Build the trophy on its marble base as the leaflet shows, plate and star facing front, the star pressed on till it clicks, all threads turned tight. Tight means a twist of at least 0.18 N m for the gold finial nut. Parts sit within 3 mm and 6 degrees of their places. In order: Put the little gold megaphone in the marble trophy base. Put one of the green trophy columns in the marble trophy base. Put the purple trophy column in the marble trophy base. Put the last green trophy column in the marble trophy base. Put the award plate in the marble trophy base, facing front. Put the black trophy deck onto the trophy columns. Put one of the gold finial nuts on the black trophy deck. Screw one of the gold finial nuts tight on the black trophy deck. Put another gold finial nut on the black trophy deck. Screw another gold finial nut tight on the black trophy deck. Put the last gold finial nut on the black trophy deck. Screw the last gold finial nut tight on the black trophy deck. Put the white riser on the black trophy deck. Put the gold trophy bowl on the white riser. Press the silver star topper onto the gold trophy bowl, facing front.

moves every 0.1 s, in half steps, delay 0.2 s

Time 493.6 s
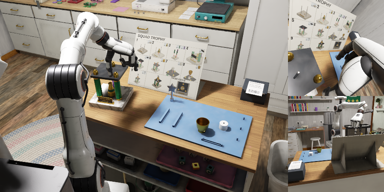C537 R473666521502600495593500537067t521506677i521626678m509562606r486557594l470555584e439603404

R591528459490470493500t500510500i500489500
R589528458491468491500t500509500i500495500
R589528458490468489500t500502500i500495500
R586528459490468489500t500502500i500497500
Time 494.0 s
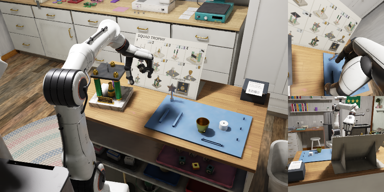C537 R496672511509599487580501561045t521521677i521612678m509562606r486557594l470555584e441602396

R585528461492468489500t500499500i500498500
R584528458493466488500t500507499i501492499m500500498r500501498l500501499
R582526459493466488500t500501500i500498500m500500499r500501500l501500500
R579526460494468486500t500508499i500492499m500500498r500500499l500500499
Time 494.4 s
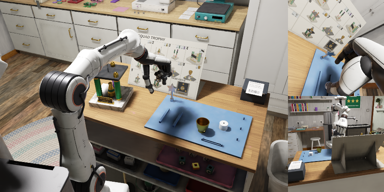C537 R513677503518597483564501577042t521522677i521609678m509562605r486557593l470555584e440602392

R575526463495470487500t500499500i500503500m500500501r500500501l500500501
R570524465495472487500i500503500
R565522467496474489500r500500501
R556518471496478489500
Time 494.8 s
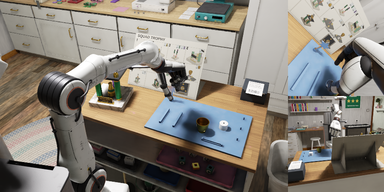C537 R530682495531594484544501590038t521525676i522607678m509562605r486557593l469556584e440602391

R552518474498480490500
R550518475498480490500
R547518476497482492500
R544514479499484493500
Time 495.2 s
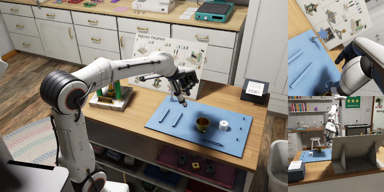C537 R543686489539591488529500596040t521524676i521609678m509562605r486557594l469556585e442602392

R542514478499486493500
R540514477499486493500
R542516478499486493500
R541514480499486493500
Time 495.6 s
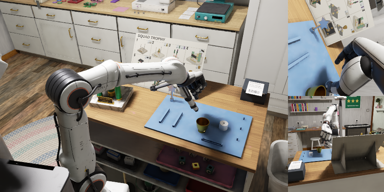C537 R552689484545589492517500598040t521524676i521609678m509562605r486557594l469556585e445602394

R541516480499486493500
R544518477499486493500
R545520475501486494500
R548522474501486494500
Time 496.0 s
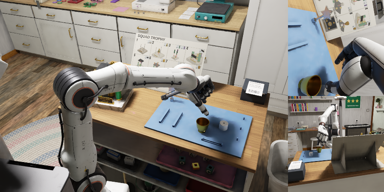C537 R562691480550587496507500600040t521524676i521609678m509562605r486557594l469556585e449602396

R552522474499486493500
R556528471499484493500
R553532472501486494500
R542534478500490496500
